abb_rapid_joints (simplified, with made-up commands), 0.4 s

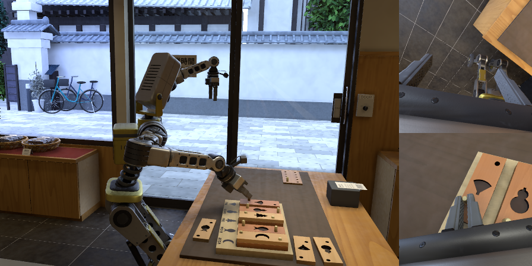R joints 71 108 -82 125 -95 32 4, 399 -406 914, 69 19 -70, 26 -96 0, 9. L joints -26 142 40 59 130 -113 7, 432 377 1220, 0 0 -100, 0 -100 0, 110. Torso joints 341. Base. Camera -35 -1646 1403, 19 96 -19, 98 -19 2
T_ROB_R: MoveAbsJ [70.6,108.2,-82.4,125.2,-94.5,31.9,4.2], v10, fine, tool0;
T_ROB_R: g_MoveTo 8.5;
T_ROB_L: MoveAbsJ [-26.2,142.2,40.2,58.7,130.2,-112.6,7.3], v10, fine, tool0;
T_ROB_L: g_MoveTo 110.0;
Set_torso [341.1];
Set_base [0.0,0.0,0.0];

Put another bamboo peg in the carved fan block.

T_ROB_R: MoveAbsJ [69.6,107.7,-83.7,124.9,-96.2,30.1,4.9], v30, fine, tool0;
T_ROB_R: g_MoveTo 0.4;
T_ROB_L: MoveAbsJ [-26.2,142.2,40.2,58.6,130.2,-112.6,7.3], v10, fine, tool0;
